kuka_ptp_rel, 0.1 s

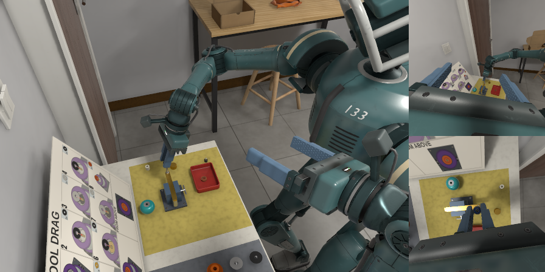R joints 69 44 -69 107 -118 88 51, 512 -180 110, 33 4 -94, 12 -99 0, 18. L joints 53 26 17 128 -84 94 -18, 368 173 461, 42 -90 -11, -86 -35 -38, 110. Torso joints 343. Base. Camera 577 486 841, -19 -69 -69, -96 29 -2

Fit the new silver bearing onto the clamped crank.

R: PTP_REL {A1 -0.81, A2 0.03, A3 -0.37, A4 -0.35, A5 -0.76, A6 -0.93, A7 -0.15}
R: GRIP(14.2)
